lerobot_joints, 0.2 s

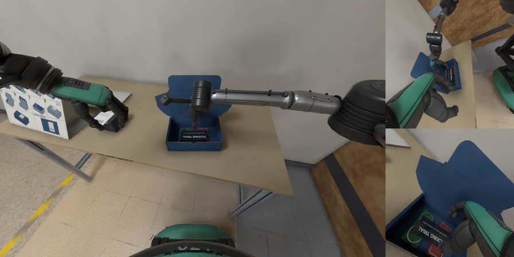R joints 92 28 -95 104 47 -77 82, 524 -4 928, 1 0 -100, 100 1 1, 70, tips 15 4 124, 24 89 125, 6 89 125, -10 40 65, -21 39 59. L joints 70 86 -51 124 116 -70 -34, 379 234 1054, 0 0 -100, -33 94 0, 37, tips 15 -21 124, 24 -73 125, 6 -72 125, -10 -40 66, -22 -39 59. Torso joints 262. Base. Head 0 42. Camera 129 1 1314, 67 1 -74, 1 -100 0
{"right_j1.pos": 91.9, "right_j2.pos": 27.6, "right_j3.pos": -95.1, "right_j4.pos": 103.6, "right_j5.pos": 47.2, "right_j6.pos": -76.5, "right_j7.pos": 82.3, "right_grip.pos": 73, "right_thumb_x.pos": 15.2, "right_thumb_y.pos": 4.3, "right_thumb_z.pos": 124.2, "right_index_x.pos": 23.6, "right_index_y.pos": 89.0, "right_index_z.pos": 125.5, "right_middle_x.pos": 6.3, "right_middle_y.pos": 89.3, "right_middle_z.pos": 125.3, "right_ring_x.pos": -10.1, "right_ring_y.pos": 39.7, "right_ring_z.pos": 65.0, "right_little_x.pos": -21.2, "right_little_y.pos": 38.9, "right_little_z.pos": 59.5, "left_j1.pos": 69.9, "left_j2.pos": 86.2, "left_j3.pos": -50.9, "left_j4.pos": 124.2, "left_j5.pos": 115.9, "left_j6.pos": -70.5, "left_j7.pos": -33.9, "left_grip.pos": 38, "left_thumb_x.pos": 14.9, "left_thumb_y.pos": -21.0, "left_thumb_z.pos": 124.4, "left_index_x.pos": 23.5, "left_index_y.pos": -72.6, "left_index_z.pos": 125.4, "left_middle_x.pos": 6.1, "left_middle_y.pos": -72.4, "left_middle_z.pos": 125.0, "left_ring_x.pos": -10.1, "left_ring_y.pos": -40.2, "left_ring_z.pos": 66.1, "left_little_x.pos": -21.5, "left_little_y.pos": -39.4, "left_little_z.pos": 59.2, "t1.pos": 262.1, "forward.pos": 0.0, "left.pos": 0.0, "turn_left.pos": 0.0, "pan.pos": 0.4, "tilt.pos": 41.8}

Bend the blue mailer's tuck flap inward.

{"right_j1.pos": 92.7, "right_j2.pos": 27.8, "right_j3.pos": -94.6, "right_j4.pos": 104.3, "right_j5.pos": 47.1, "right_j6.pos": -77.2, "right_j7.pos": 82.4, "right_grip.pos": 72, "right_thumb_x.pos": 15.3, "right_thumb_y.pos": 4.4, "right_thumb_z.pos": 124.3, "right_index_x.pos": 23.6, "right_index_y.pos": 89.2, "right_index_z.pos": 125.5, "right_middle_x.pos": 6.2, "right_middle_y.pos": 90.3, "right_middle_z.pos": 125.3, "right_ring_x.pos": -10.1, "right_ring_y.pos": 40.1, "right_ring_z.pos": 65.0, "right_little_x.pos": -20.9, "right_little_y.pos": 38.9, "right_little_z.pos": 59.6, "left_j1.pos": 69.2, "left_j2.pos": 84.3, "left_j3.pos": -51.5, "left_j4.pos": 123.2, "left_j5.pos": 115.0, "left_j6.pos": -69.9, "left_j7.pos": -34.7, "left_grip.pos": 38, "left_thumb_x.pos": 15.2, "left_thumb_y.pos": -21.3, "left_thumb_z.pos": 123.8, "left_index_x.pos": 23.6, "left_index_y.pos": -72.7, "left_index_z.pos": 125.3, "left_middle_x.pos": 6.2, "left_middle_y.pos": -72.5, "left_middle_z.pos": 124.7, "left_ring_x.pos": -10.1, "left_ring_y.pos": -40.3, "left_ring_z.pos": 66.4, "left_little_x.pos": -21.3, "left_little_y.pos": -39.4, "left_little_z.pos": 59.3, "t1.pos": 262.1, "forward.pos": -0.2, "left.pos": -0.2, "turn_left.pos": 0.0, "pan.pos": 0.4, "tilt.pos": 41.8}
